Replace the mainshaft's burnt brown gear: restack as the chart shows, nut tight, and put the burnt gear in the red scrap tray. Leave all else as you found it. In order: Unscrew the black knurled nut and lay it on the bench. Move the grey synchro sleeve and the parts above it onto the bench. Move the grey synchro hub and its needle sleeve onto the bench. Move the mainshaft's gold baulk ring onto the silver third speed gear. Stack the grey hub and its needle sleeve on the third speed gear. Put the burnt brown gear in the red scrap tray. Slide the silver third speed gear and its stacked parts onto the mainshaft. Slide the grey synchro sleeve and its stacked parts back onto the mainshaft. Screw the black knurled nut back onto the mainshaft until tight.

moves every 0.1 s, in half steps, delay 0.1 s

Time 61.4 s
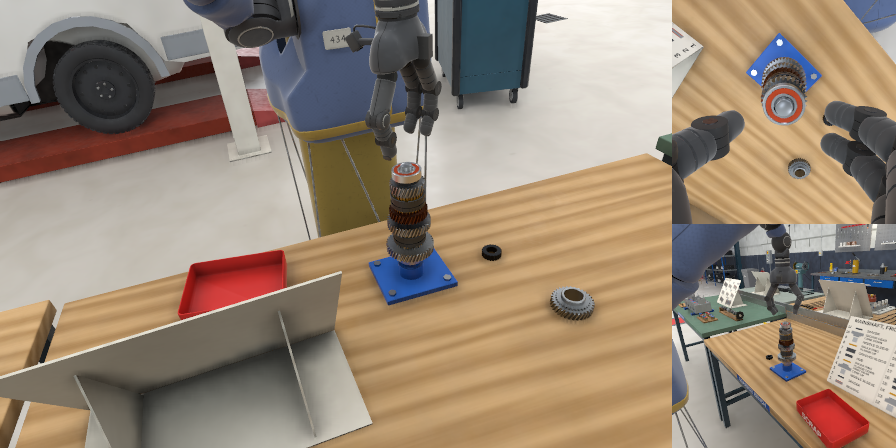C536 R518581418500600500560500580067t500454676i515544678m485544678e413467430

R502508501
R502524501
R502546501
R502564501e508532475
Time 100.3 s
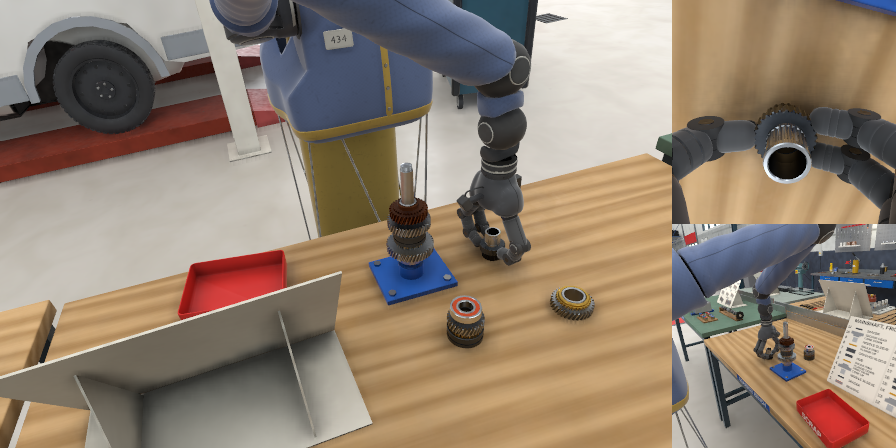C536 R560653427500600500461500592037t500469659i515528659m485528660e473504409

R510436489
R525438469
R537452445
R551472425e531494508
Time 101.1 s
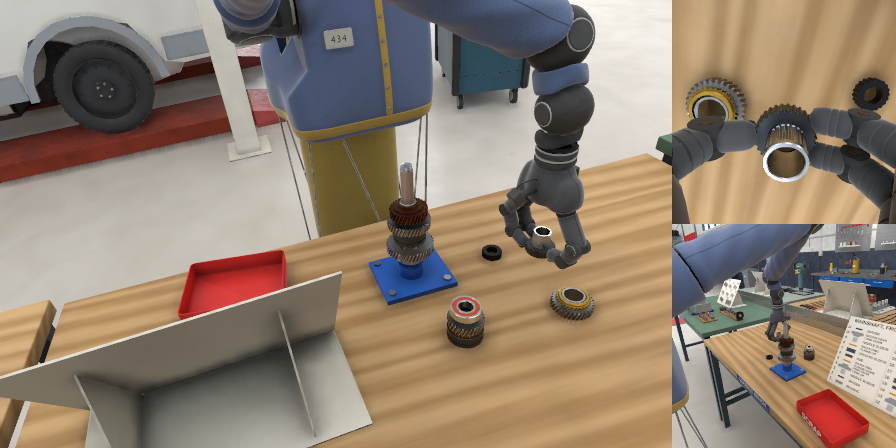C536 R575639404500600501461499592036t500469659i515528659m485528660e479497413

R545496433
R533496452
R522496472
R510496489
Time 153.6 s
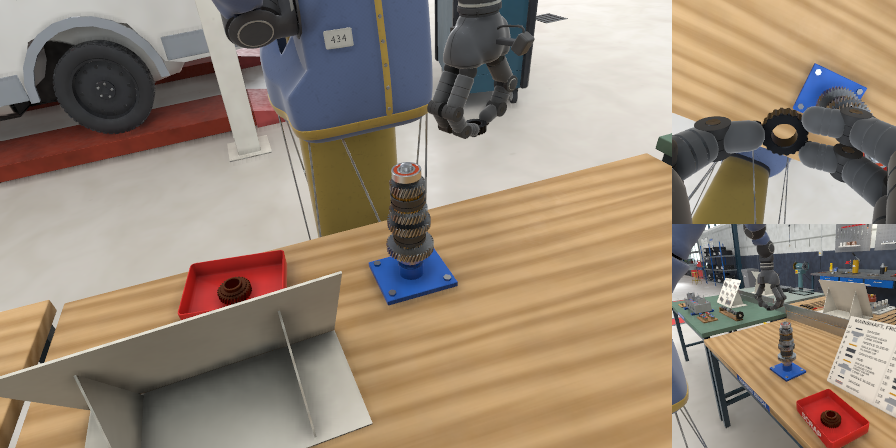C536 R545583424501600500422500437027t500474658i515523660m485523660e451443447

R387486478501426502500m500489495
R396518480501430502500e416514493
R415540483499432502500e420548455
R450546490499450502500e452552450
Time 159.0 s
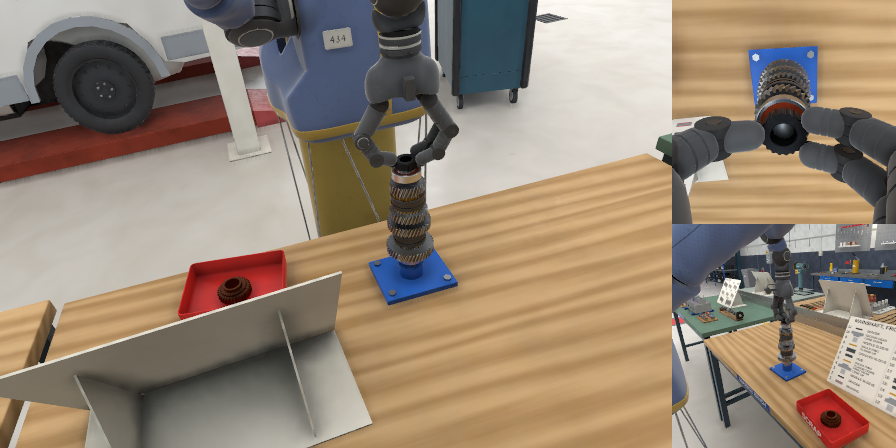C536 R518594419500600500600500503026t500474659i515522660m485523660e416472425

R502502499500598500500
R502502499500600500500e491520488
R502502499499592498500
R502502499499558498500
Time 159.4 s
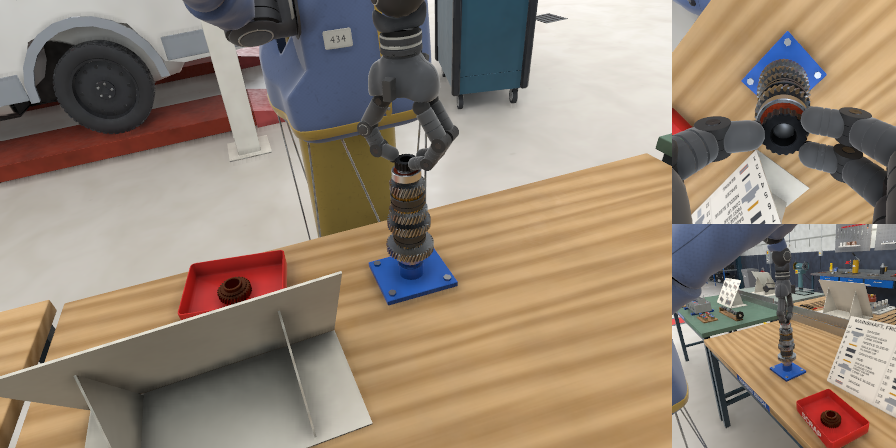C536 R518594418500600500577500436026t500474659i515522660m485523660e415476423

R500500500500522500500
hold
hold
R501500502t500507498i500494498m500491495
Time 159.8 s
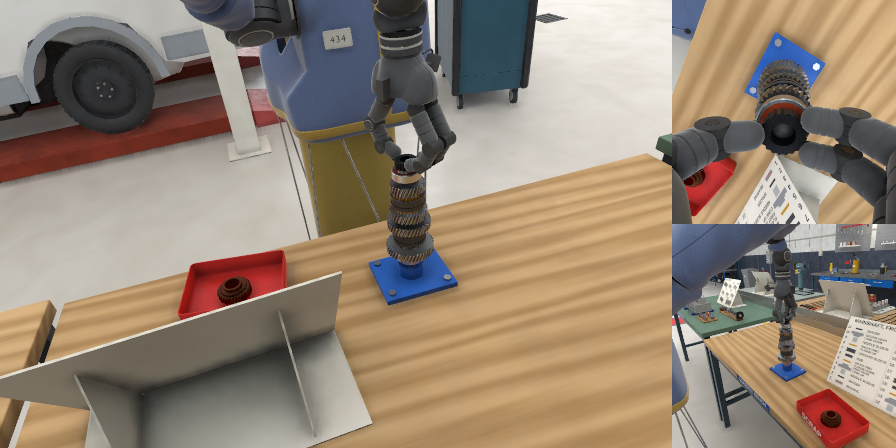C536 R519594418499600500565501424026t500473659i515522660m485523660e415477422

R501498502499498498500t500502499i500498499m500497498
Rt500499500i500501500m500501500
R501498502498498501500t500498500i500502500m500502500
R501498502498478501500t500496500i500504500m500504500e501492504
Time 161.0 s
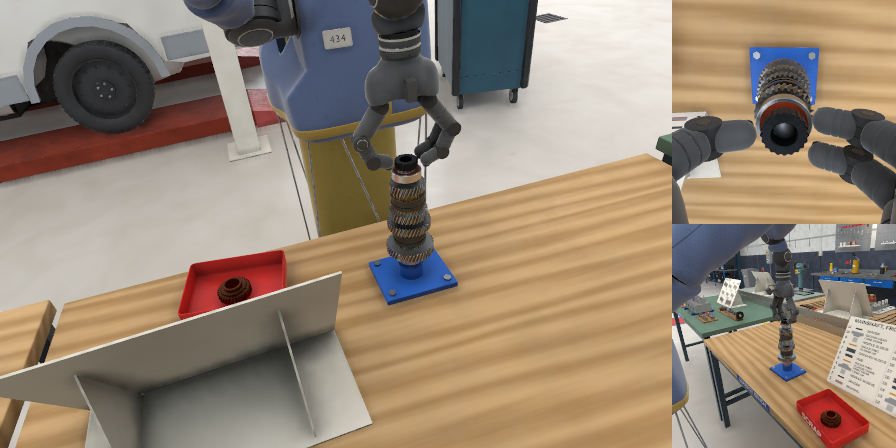C536 R518594418500600500596500527041t500467659i515531660m485531660e415472425

R501498502500404500500e501486510
R501498502498404501500
R503496503498402501500e506486509
R503498503500402500500
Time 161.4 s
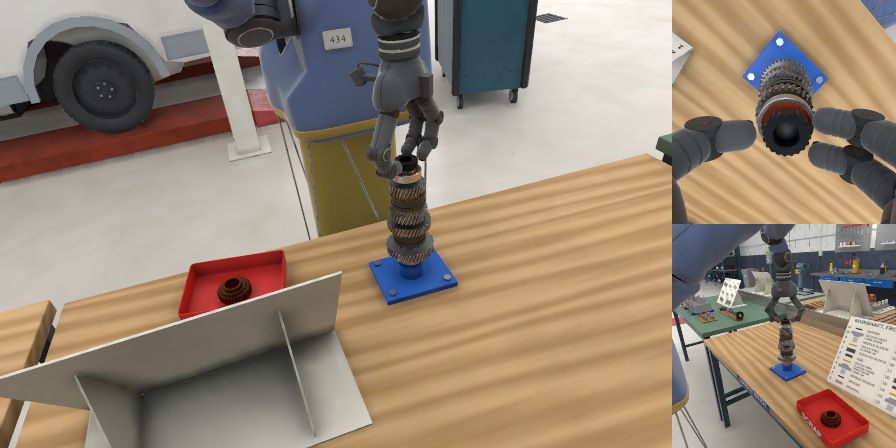C536 R518595418500600500554500584041t500467659i515531660m485531660e416469427

R502498501501402502500e506486509
R502498501498404501500
R505496503498404501500e507484511
R501498504500404500500
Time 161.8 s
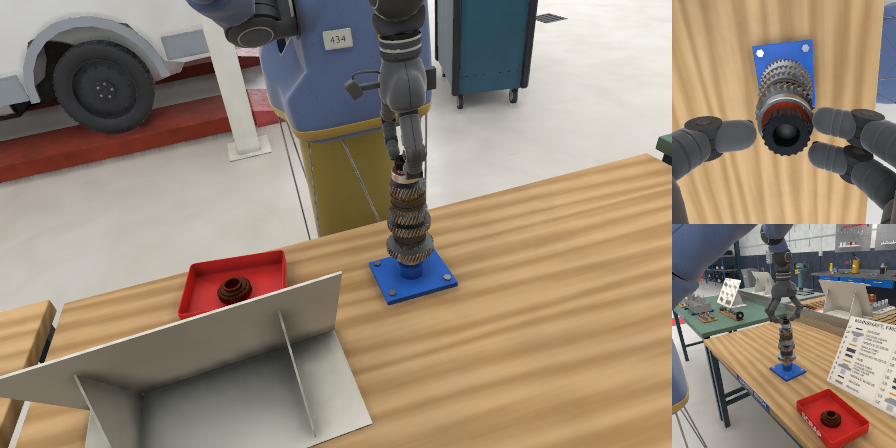C536 R518595418500600500484500599041t500467659i515531660m485531660e418466430

R503498503500402500500e507484511
R502498501500404500500
R503496503498404501500
R501498504498404501500e507484513
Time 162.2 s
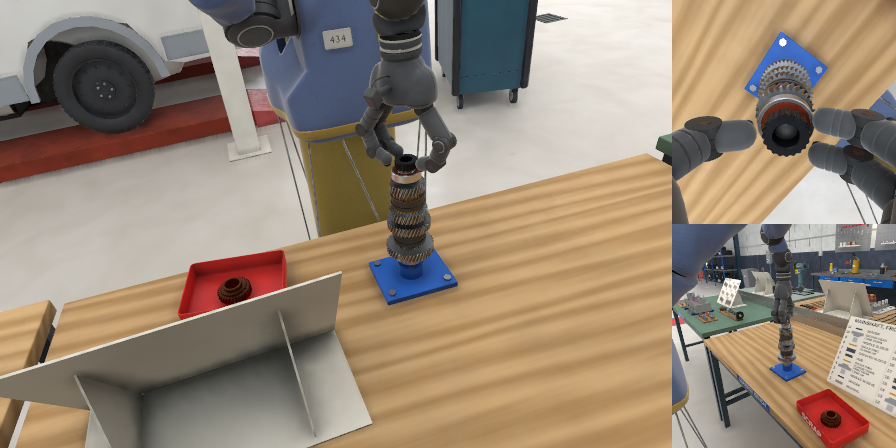C536 R519595418500600500423500563041t500467659i515531660m485531660e420462432

R501498504500402500500
R503496503501402502500
R501498502500404500500e509484512
R501498502500404500500
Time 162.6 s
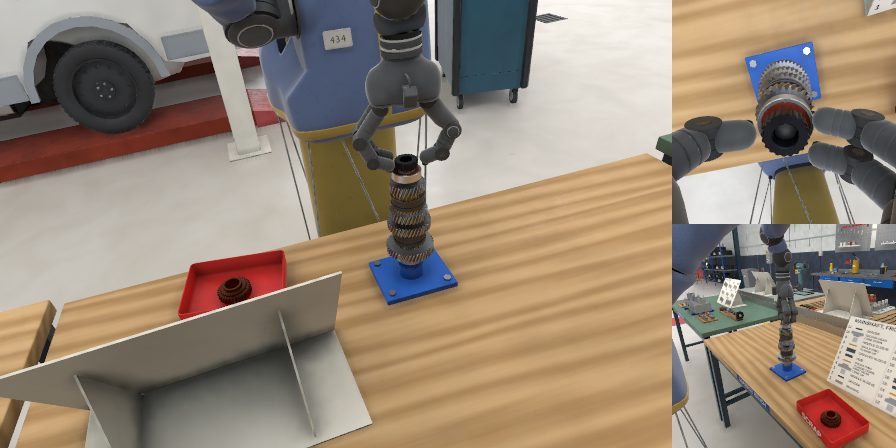C536 R519595418500600500401500487041t500467659i515531660m485531660e422457436

R501496504498404501500
R501498504498402501500e507486513
R501498504500402500500
R501496504500402500500e509486512
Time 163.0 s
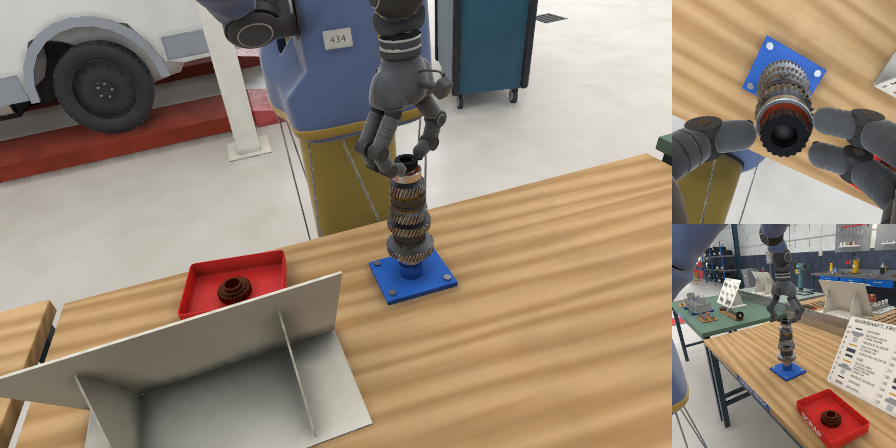C536 R518595418500600500428500430041t500467659i515531660m485531660e424454438

R501496502500404500500
R501498502500416500500
R501498502500452500500
hold
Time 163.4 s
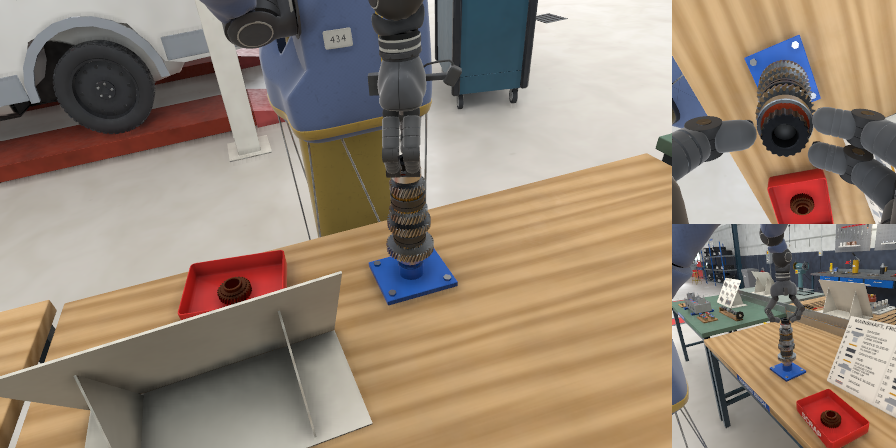C536 R518595418500600500485500401041t500467659i515531660m485531660e426451441

hold
hold
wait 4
R501496504498498501500t500508500i500495500m500495500e505496503
Re505496503
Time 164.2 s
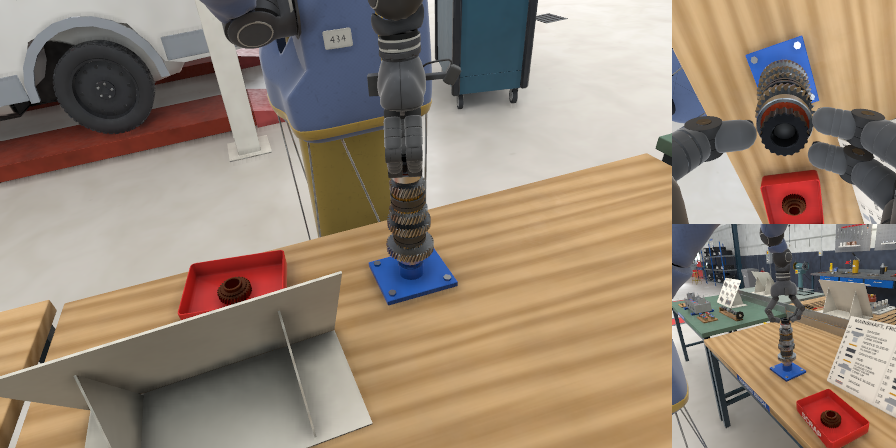C536 R518595418500600500487500401041t500467659i515531660m485531660e426450441

Ri500495500m500495500
Rt500499499i500495500m500495500
Ri500499500m500495500
Rm500495500
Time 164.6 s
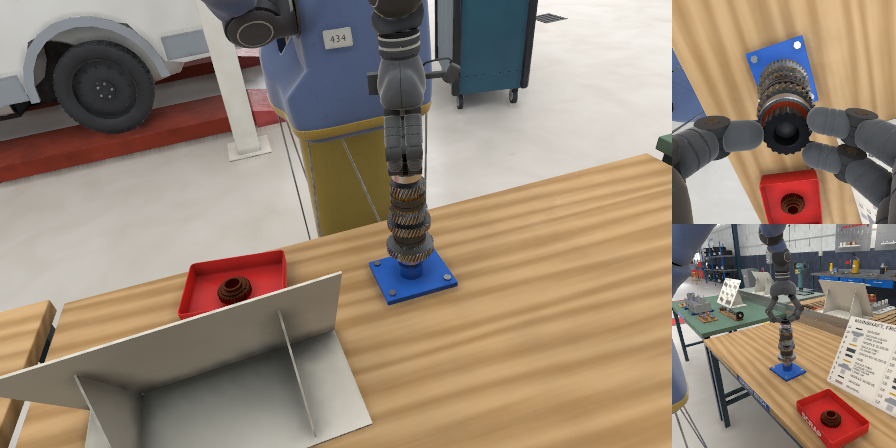C536 R518594419500600500488500401031t500472659i515526660m485525660e426449442

Rt500503498i500498499m500499499
R503498503500508500500t500509496i500493497m500496497
R503498503500542500500t500510496m500495497e484528477
R502498501500576500500t500509497i500492497m500493497
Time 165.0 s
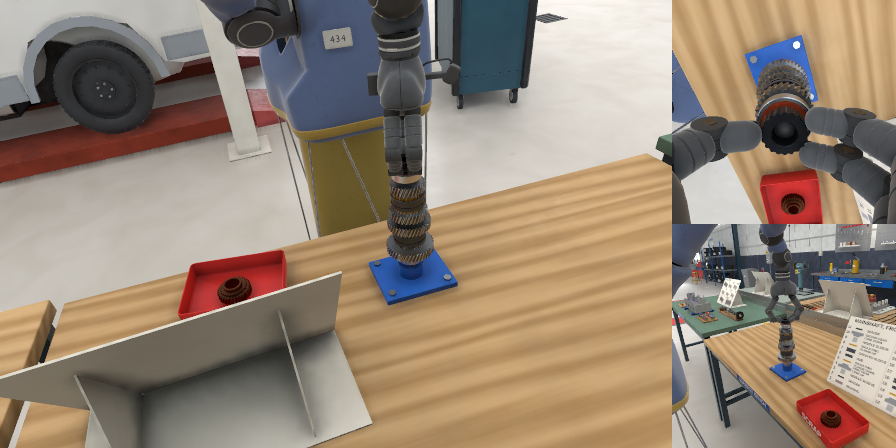C536 R518594418500600500485500401029t500472658i515525660m485523660e426449442

R502498501500594500500t500509496i500491496m500491496
R502498501500598500500t500511496i500490496m500490496e489522482
R502498501500598500500t500513495i500489495m500489495
R502498501500598500500e488520485
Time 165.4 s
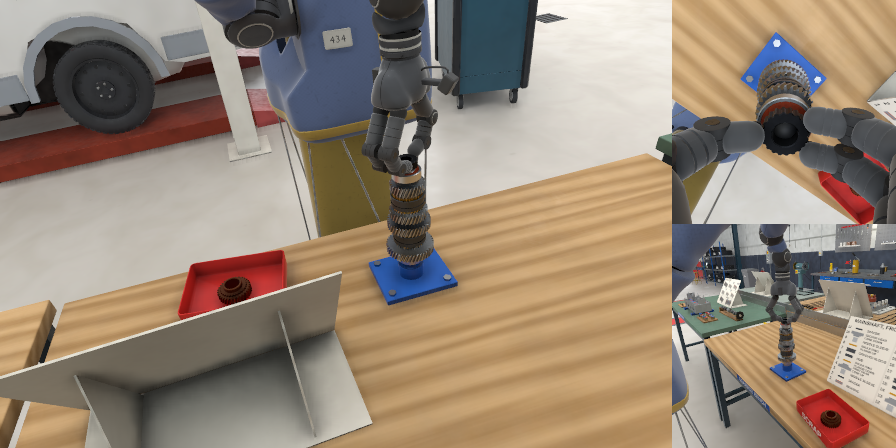C536 R518594418500600500429500429027t500473658i515524660m485523660e423455437

R502498501499598498500t500514494i500487494m500486494
R501498502499598498500e488520487
R500500500500598500500
R502500501500596500500
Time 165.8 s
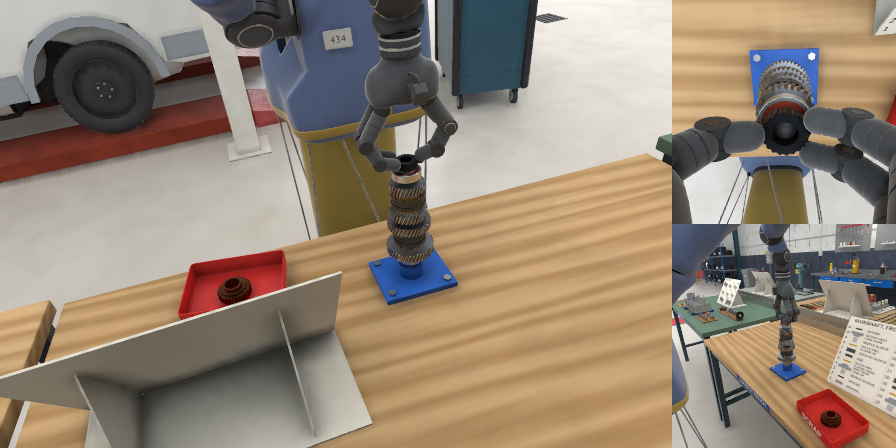C536 R518594418500600500400500494027t500474658i515524660m485523660e420459434

R502500499500598500500e490522484
R500500500500598500500
R500500500500598500500e493520487
R500500500500596500500
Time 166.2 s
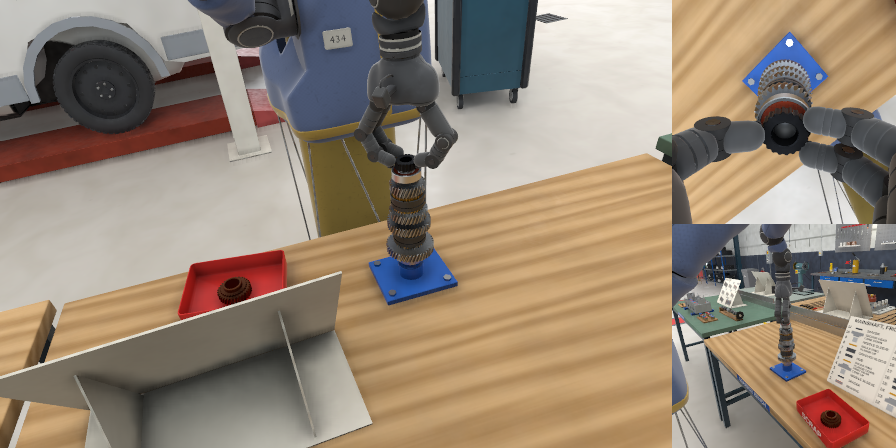C536 R518594418500600500422500562027t500474658i515524660m485523660e419463431

R501500502500596500500e491520488
R501500502500598500500
R499500502500598500500e491520488
R499500502500596500500
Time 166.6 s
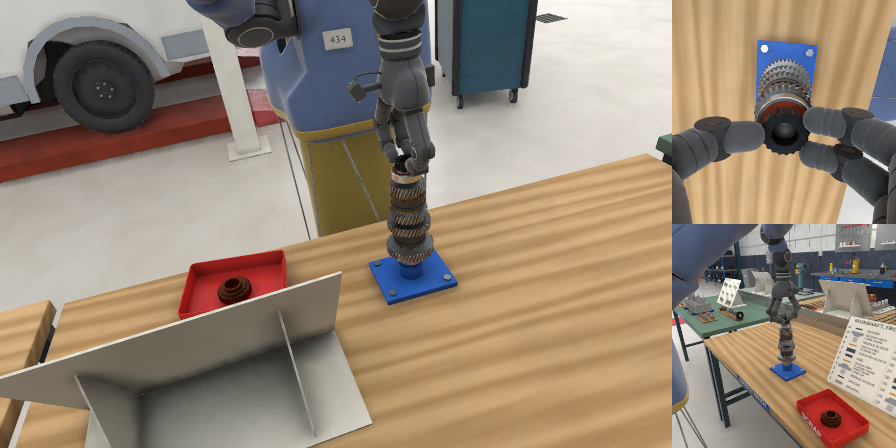C536 R518595418500600500483500599027t500474658i515524660m485523660e417467429

R499500502500596500500e491518488
R499500502500598500500
R499500502500598500500
R499500502500598500500e493518489
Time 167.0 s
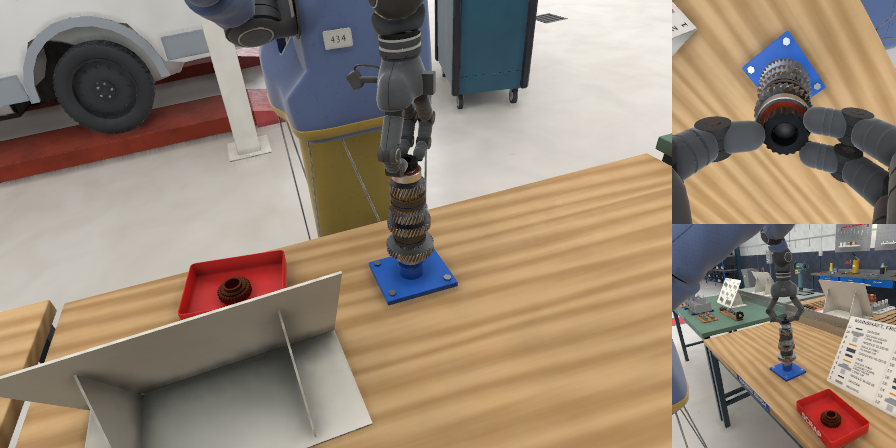C536 R518595418500600500553500585027t500474658i515524660m485523660e416470427

R499500504500598500500
R501500504500598500500e494518491
R501500504500598500500
R501500504500596500500e495518489
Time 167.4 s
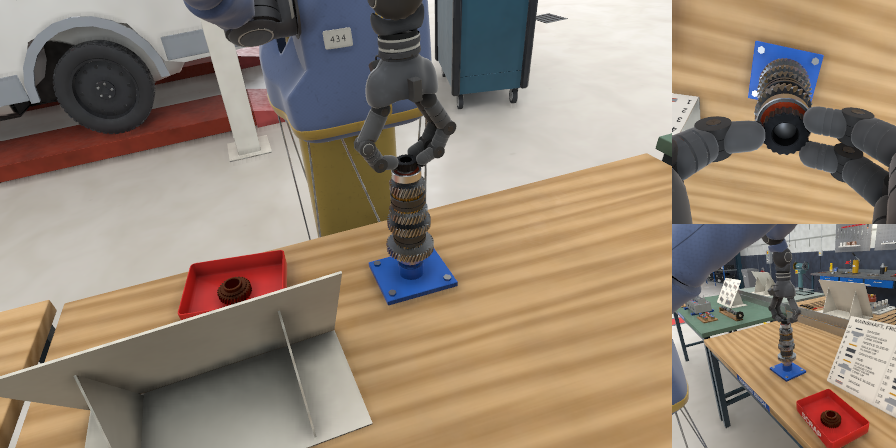C536 R518595418500600500596500528027t500474658i515524660m485524660e415474425

R501500504500596500500
R501500504500598500500e495518489
R501500504500598500500
R501500504500588500500e496516493
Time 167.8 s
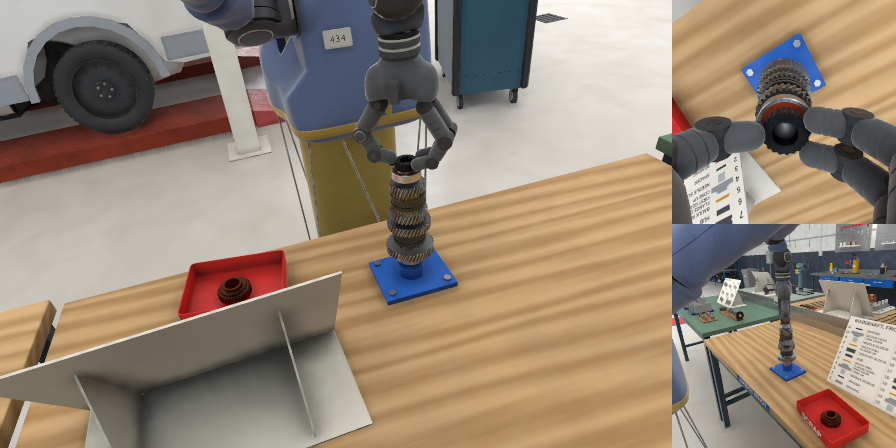C536 R518595418500600500590500457027t500474658i515524660m485523660e414477423

R501500504500552500500
R501500504500518500500
Rt500513495i500486494m500486493
hold
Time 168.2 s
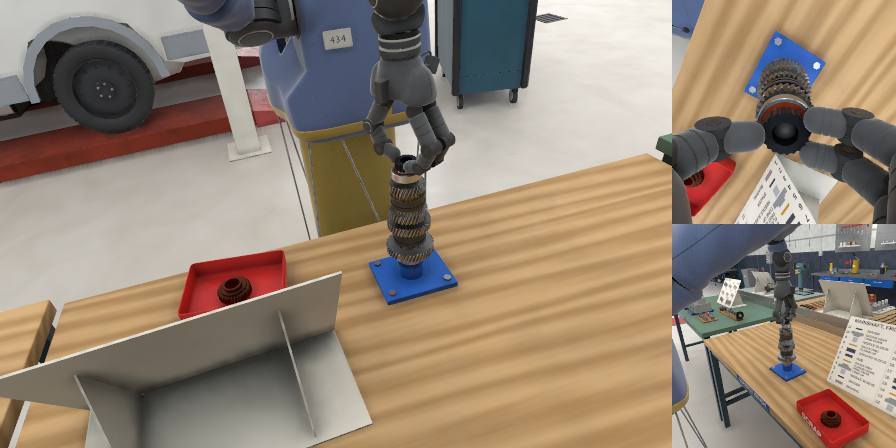C536 R518595418500600500565500424027t500474658i515524660m485524660e414478422

Rt500509497i500490496m500490495
R501498502500498500500t500503499i500497499m500497499
R501496502500496500500t500499500i500501500m500501500
R501496504500498500500t500498500i500502500m500503500
R501498504500496500500t500497500i500504500m500504500
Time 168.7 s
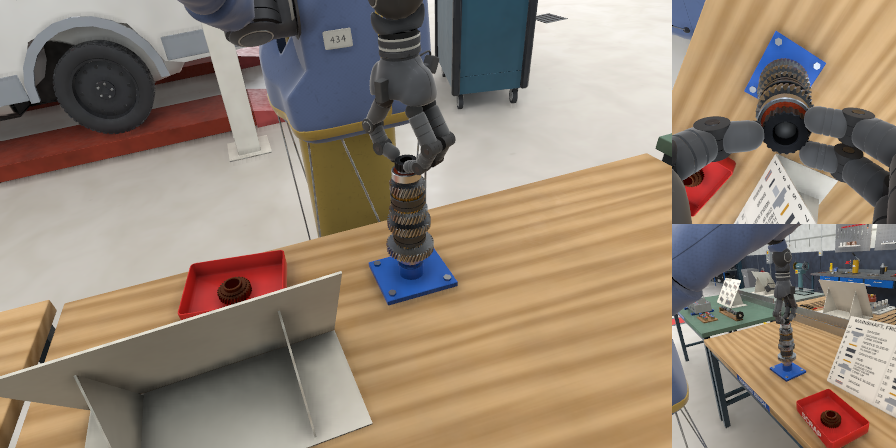C536 R518594418500600500566500425029t500473659i515525661m485524661e414478422

R502498501500476500500t500495501i500505500m500506500
R502498501500450500500t500495500i500506500m500506500
R501498502500426500500t500497500i500504500e500492506
R501498502498410501500i500501499m500502499
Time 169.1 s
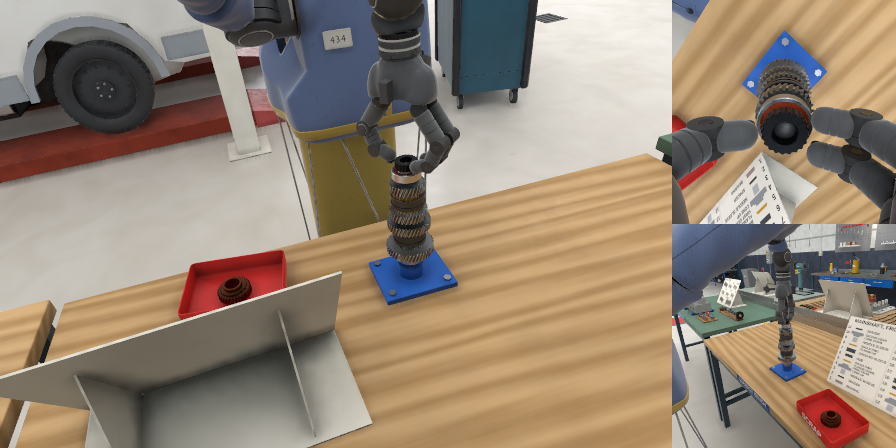C536 R518595418500600500583500443040t500468659i515531661m485530661e414478422

R502498501498404501500e502488508
R503498503500404500500
R501498502501404502500e502488506
R501500502501404502500
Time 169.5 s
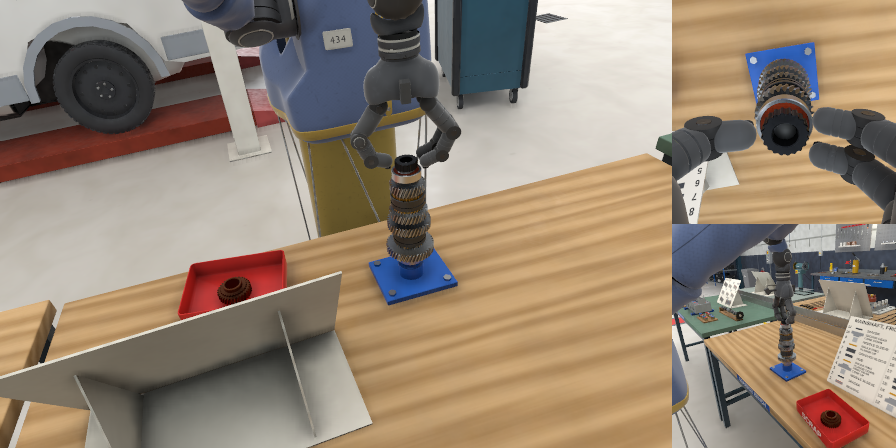C536 R518595418500600500599500511041t500467659i515531660m485531660e414475424

R502498501500402500500e504488507
R502498501498402501500
R502496501498402501500e503484510
R503498503500404500500
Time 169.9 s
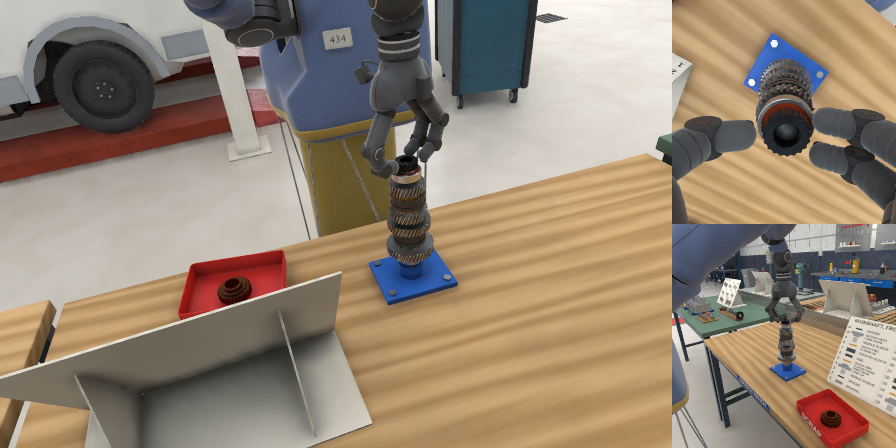C536 R518595418500600500567500575041t500467659i515531660m485531660e415472426

R503496503500404500500e504486509
R502498501500404500500
R502496501498402501500e506486509
R501498504499404502500
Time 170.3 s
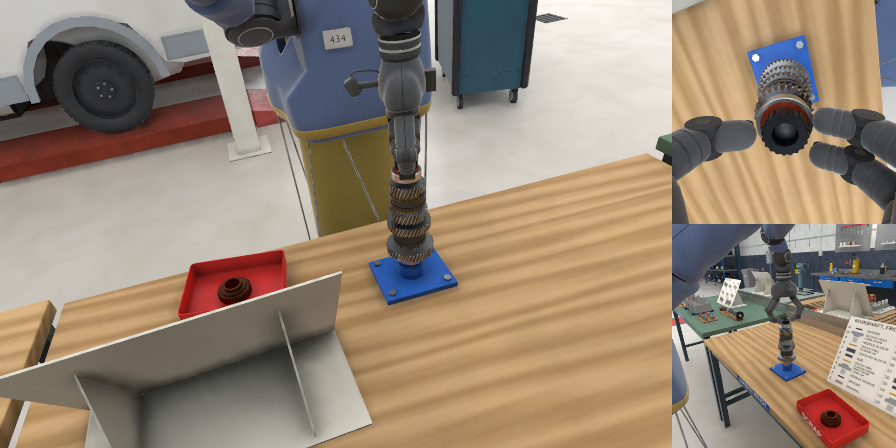C536 R518595418500600500500500600041t500467659i515531660m485531660e417468428

R503498503501404502500e506486509
R503498503500402500500
R502498501500402500500e503486512
R501498504500404500500
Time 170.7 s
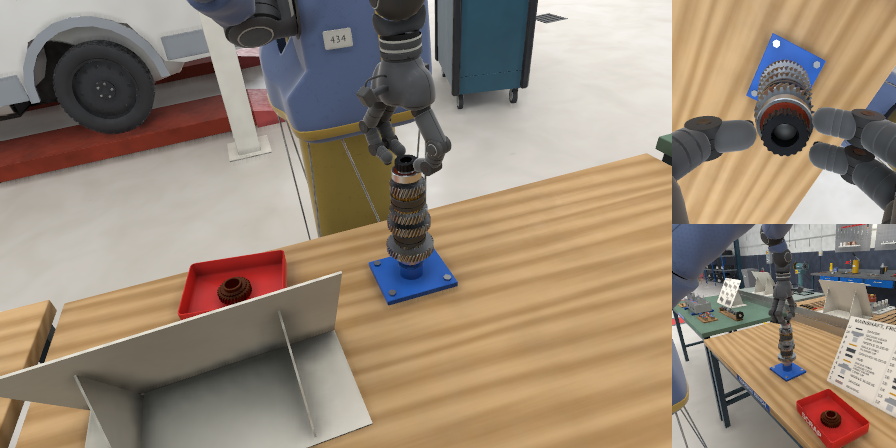C536 R518595418500600500427500568041t500467659i515531660m485531660e419464431

R503496503498404501500e505484511
R501496504498404501500
R501498504500404500500e507484511
R501498502500402500500
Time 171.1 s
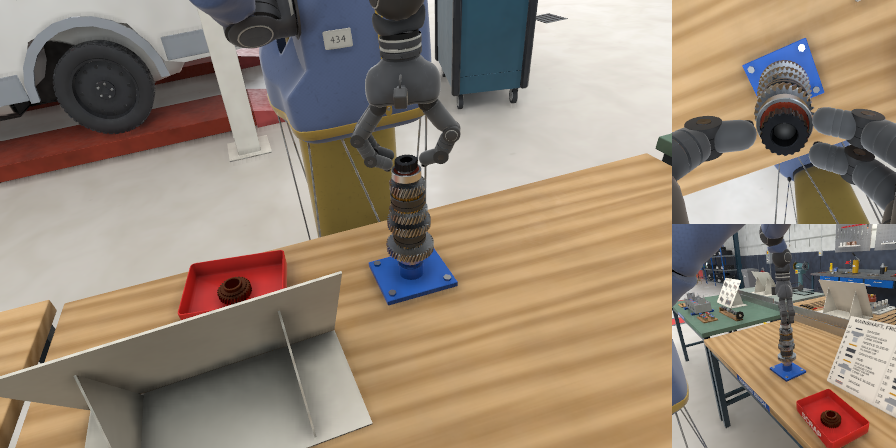C536 R518595418500600500400500503041t500467659i515531660m485531660e421460434

R502496501500402500500
R503498503500404500500e509486510
R501498504500404500500
R501496504498402501500
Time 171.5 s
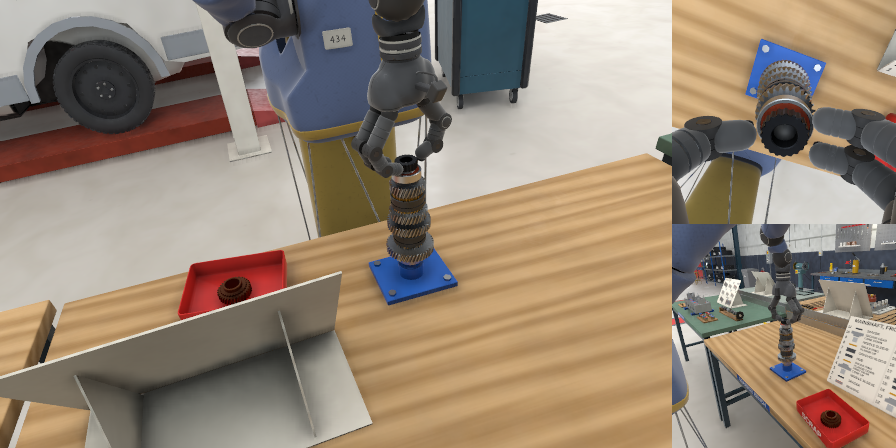C536 R518595418500600500418500443041t500467659i515531660m485531660e422457436

R501496504498402501500e509486512
R501498502501404502500
R501498502501420502500
R501498502500456500500e504494507
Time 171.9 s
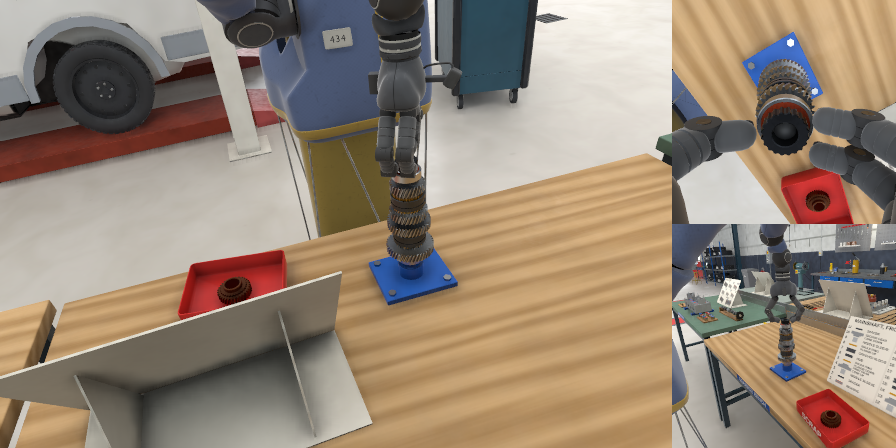C536 R518595418500600500482500402041t500467659i515531660m485531660e425453439

hold
hold
hold
R505498503500500500500t500506500i500495500m500495500
R505498503500498500500
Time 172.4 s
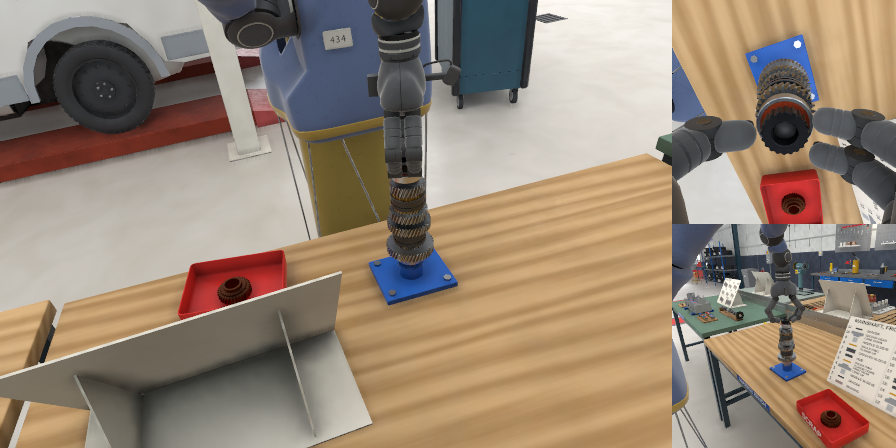C536 R518595418500600500487500401041t500467659i515531660m485531660e425452440

Rm500495500
R501498502498502501500t500498500i500495500m500495500
Ri500495500m500495500
R502498501500498500500m500495500
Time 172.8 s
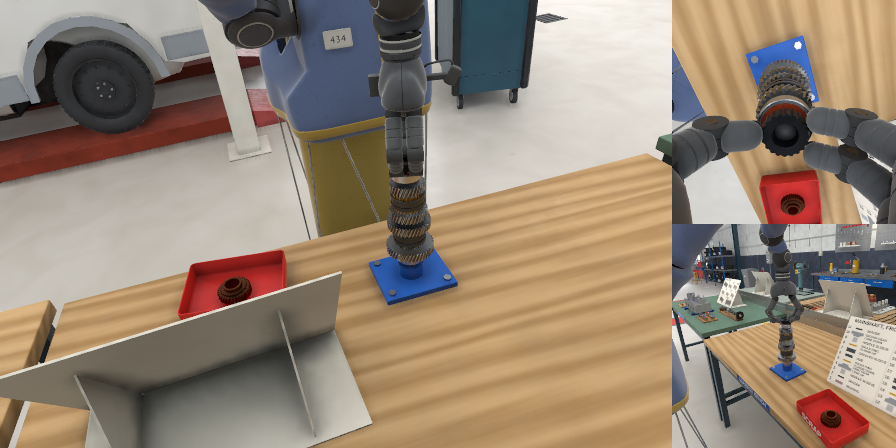C536 R518595418500600500487500401031t500472659i515525660m485526660e425452440

R503498503500498500500t500502499i500499499m500499499
R503498503500508500500t500508497i500495498m500495498e491512490
R503496503500542500500t500513495i500491496m500491496e473542468
R501498504500578500500t500514494i500489495m500488495
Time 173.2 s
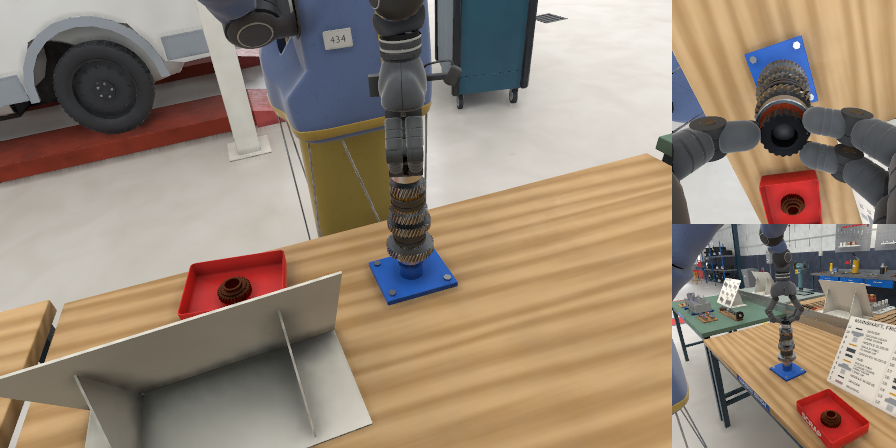C536 R518595418500600500486500401029t500471658i515523660m485524660e425452439

R501498502500596500500m500488494
R503498503500598500500t500514494i500487494m500487494
R503498503500598500500e490520484
R503498503499598498500i500486494m500486494
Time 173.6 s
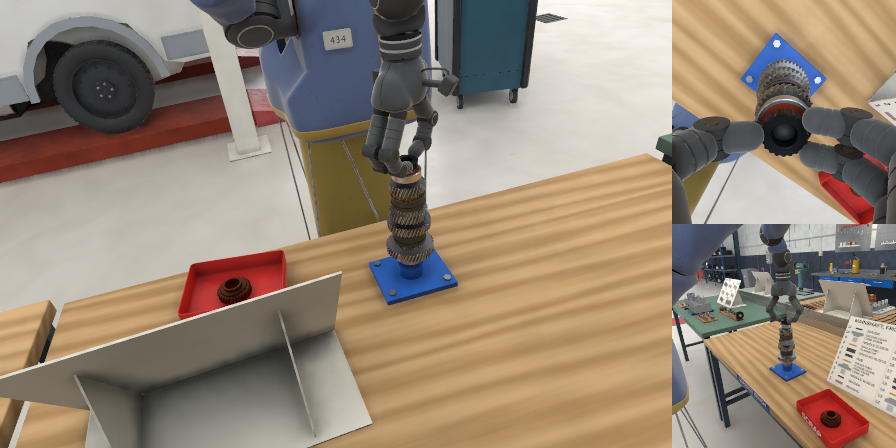C536 R518595418500600500429500429027t500473658i515523660m485523660e421460433

R503498503500598500500
R502498501500596500500e492520486
R502498501500598500500
R502498501499598498500e488520487
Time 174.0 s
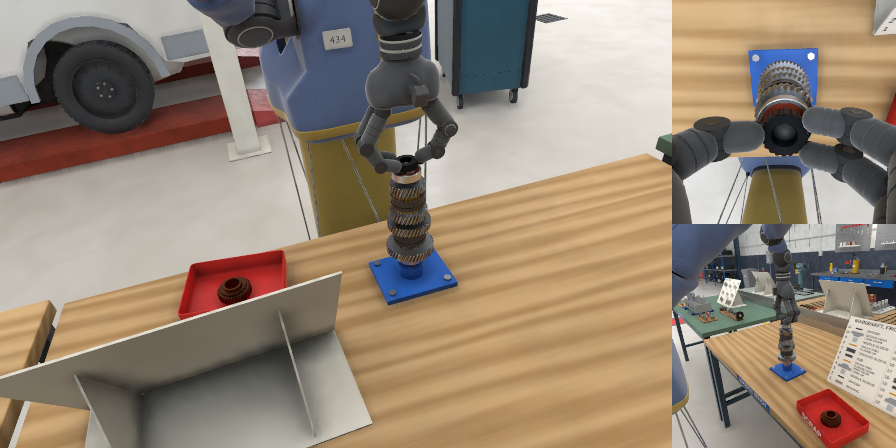C536 R518595418500600500400500494027t500473658i515523660m485523660e419464431

R502498501499598498500
R502498501500598500500e491520488
R502498501500598500500
R502498501499596498500e489520488
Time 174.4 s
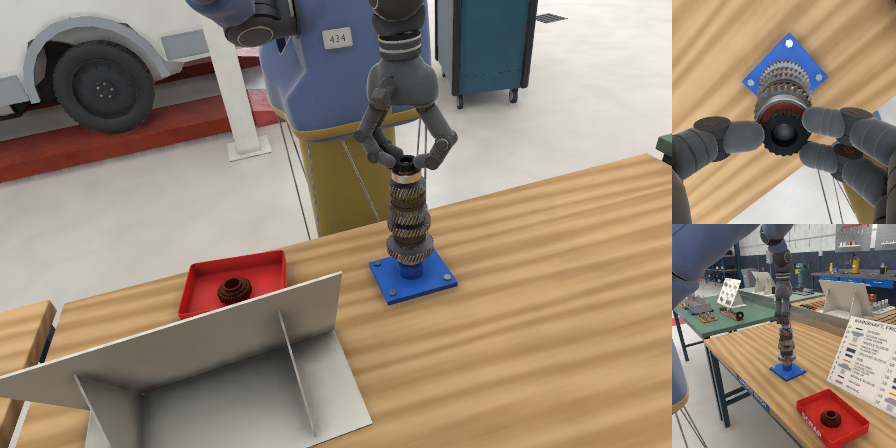C536 R518595418500600500422500562027t500473658i515523660m485523660e418467428

R502498501499598498500
R502498501500596500500e491520488
R502498501500594500500
R502498501500592500500e495506497
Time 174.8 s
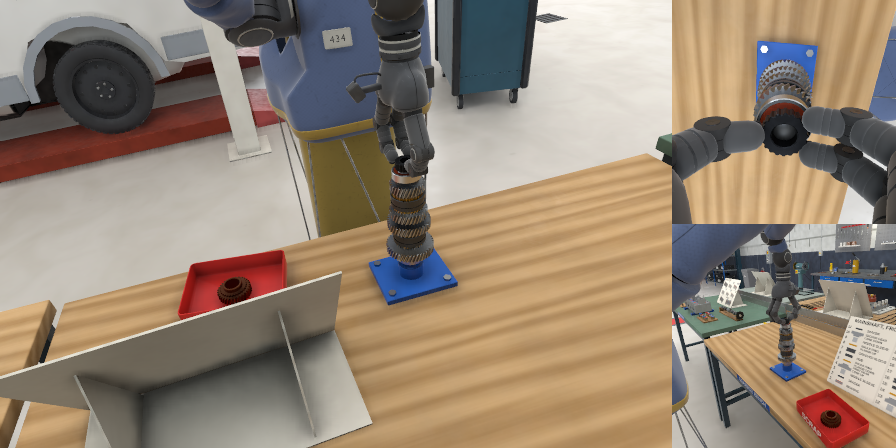C536 R518595418500600500483500599027t500473658i515523660m485523660e416471426

R502498501499592498500e497498503
R502498501499594498500
R502498501500596500500e492516492
R502498501500596500500
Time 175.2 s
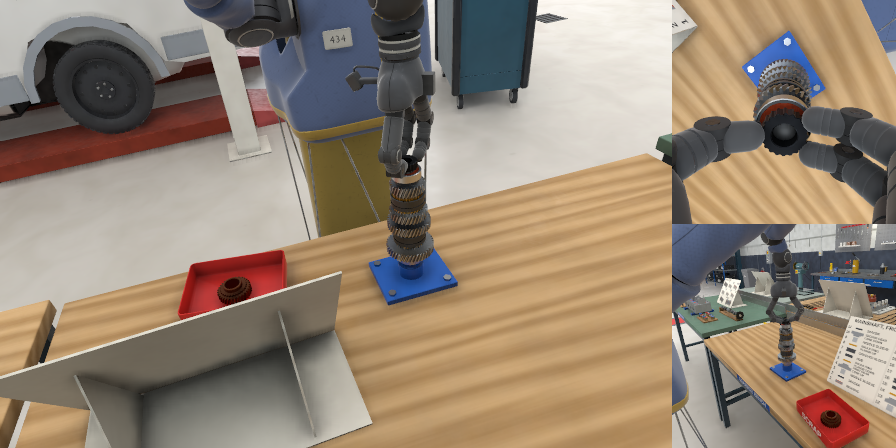C536 R518595418500600500550500587027t500473658i515523660m485523660e415472426

R502498501498596501500e493516489
R501498502500598500500
R501498502500598500500e494518491
R501498502500596500500
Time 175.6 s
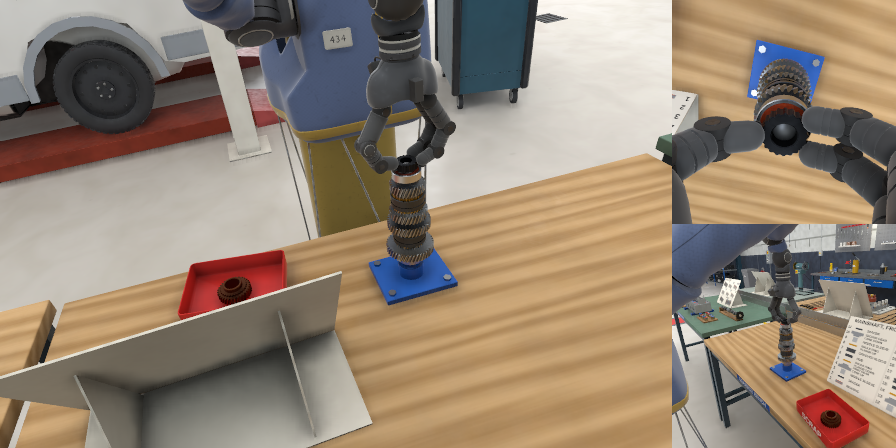C536 R518595418500600500595500531027t500473658i515523660m485523660e415476423

R501498502500598500500e494516491
R501498502500598500500
R501498502500598500500e494516491
R501498502500594500500
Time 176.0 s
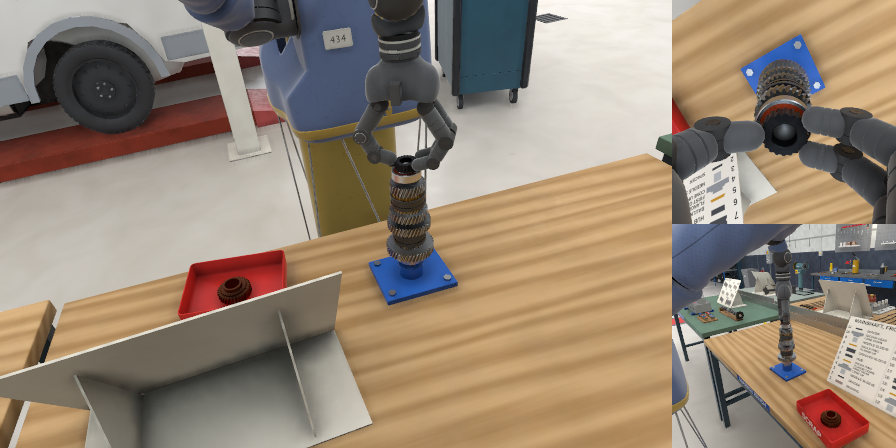C536 R518595418500600500592500460027t500473658i515523660m485523660e414479422

R501498502500560500500
R501498502500522500500
hold
hold
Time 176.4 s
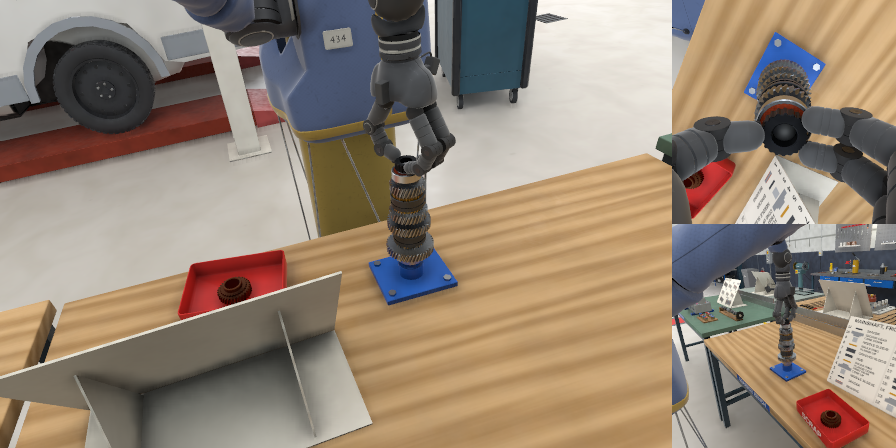C536 R518595418500600500565500424027t500473658i515523660m485523660e414481421

Rt500508497i500492497m500492497e500488506
R501496502t500501500i500499500m500499500e501478512
Rt500499500i500501500m500501500e502478514
R501498502500496500500t500497500i500503500m500503500e501482512
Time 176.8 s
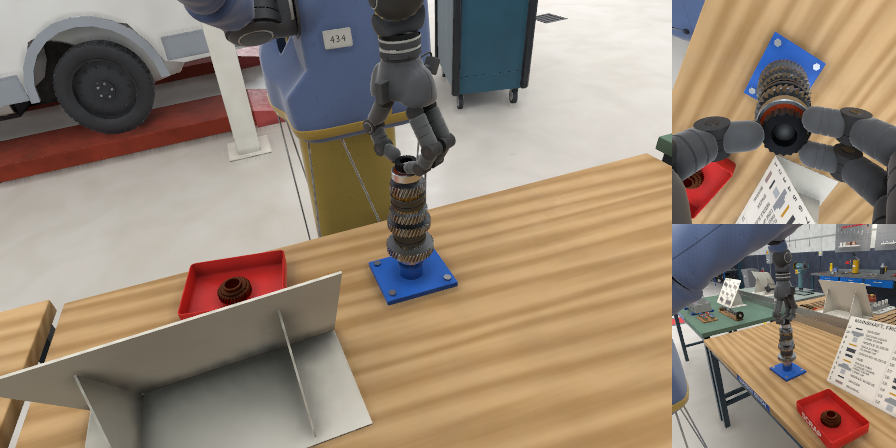C536 R518595418500600500565500424028t500473659i515523661m485523661e414478422

R501498502498476501500t500496500i500504500m500504500e500486508
R501498502498452501500t500494500i500508500m500507500
R503498503500428500500t500496499i500506499m500506499e499492504
R503498503500412500500t500499500m500503499
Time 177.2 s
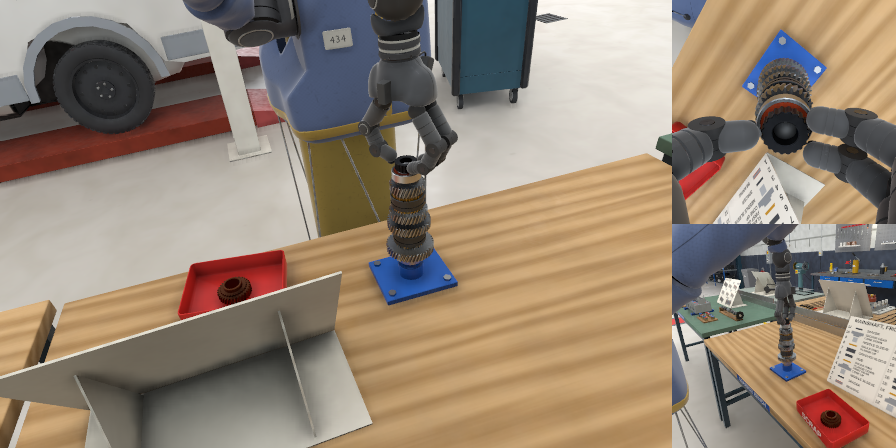C536 R518595418500600500577500437036t500469659i515527661m485528661e415475424

R502498501500408500500e502488508
R501498502501408502500
R502498501499408502500e499502498
R502498501498408501500
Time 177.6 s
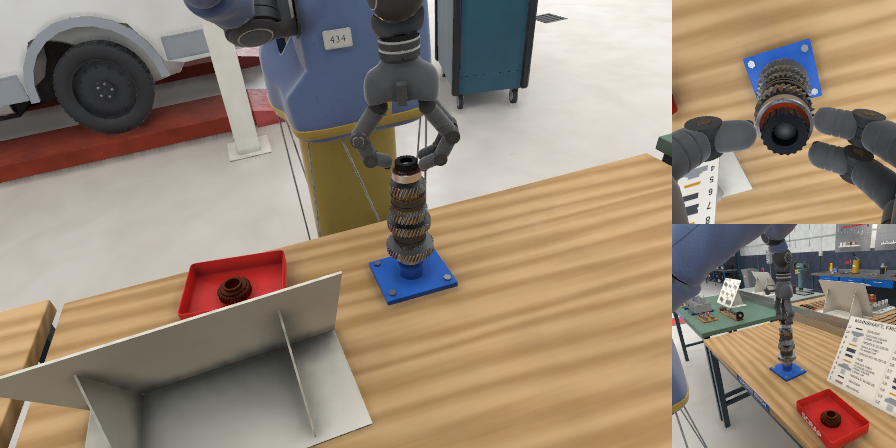C536 R518595418500600500600500499041t500467659i515531660m485531660e416471426

R501498502500406500500
R501498502500404500500e502490508
R503498503501402502500
R503496503499402502500e506484509
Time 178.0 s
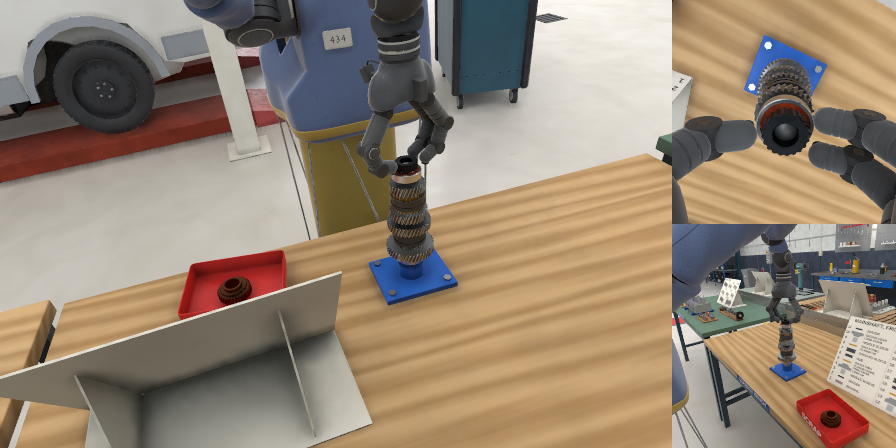C536 R518595418500600500577500564041t500467659i515531660m485531660e416471426

R502496501498404501500
R502498501500404500500e503486510
R501498502500404500500
R503496503500402500500e504486509
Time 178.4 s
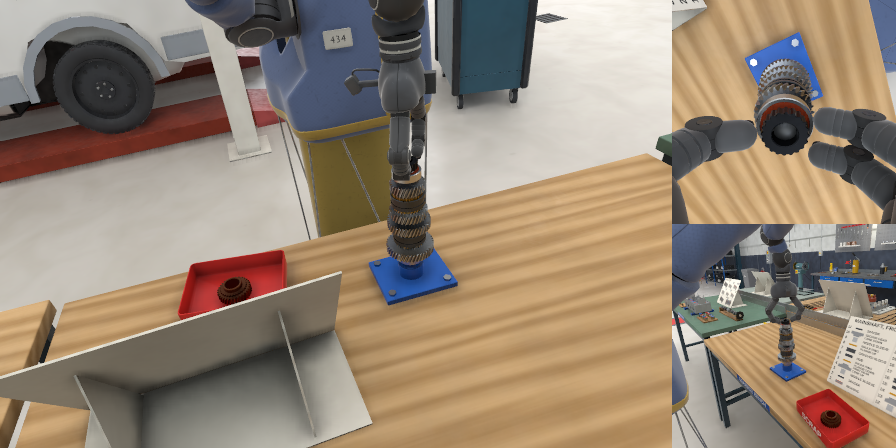C536 R518595418500600500515500599041t500467659i515531660m485531660e417467429

R503498503498402501500
R503498503498404501500e508486508
R503498503501404502500
R502496501501402502500e507484511
